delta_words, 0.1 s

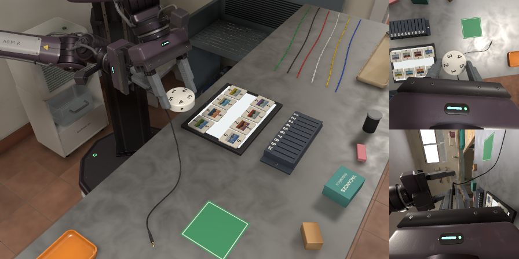R -87 458 642, 74 1 -67, 0 100 0, 6. L -34 450 592, 33 88 -32, -73 2 -69, 59. Camera 632, 0 68 74, 100 0 0

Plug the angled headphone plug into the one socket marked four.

R left 1 away 1 tipaway 0 close 6 L right 1 up 1 away 1 tipaway 5 cw 10 close 10
